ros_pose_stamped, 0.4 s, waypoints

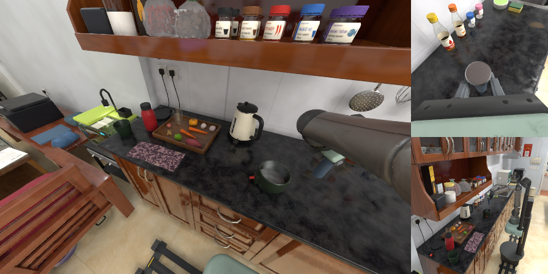R 488 -71 229, 42 -59 -70, -81 -58 0, 35. Base. Head 26 40. Camera 9 187 589, 69 33 -64, 43 -90 0
pose: {position: {x: 0.4881, y: -0.0708, z: 0.2294}, orientation: {x: 0.819, y: -0.421, z: 0.346, w: 0.179}}
gripper: {position: 0.0353}
base: {forward: 0.0000, left: 0.0000, turn_left: 0.000}
head: {pan: 0.449, tilt: 0.699}

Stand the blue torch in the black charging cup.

pose: {position: {x: 0.4875, y: -0.0711, z: 0.2290}, orientation: {x: 0.819, y: -0.422, z: 0.345, w: 0.179}}
gripper: {position: 0.0000}
base: {forward: 0.0000, left: 0.0195, turn_left: 0.000}
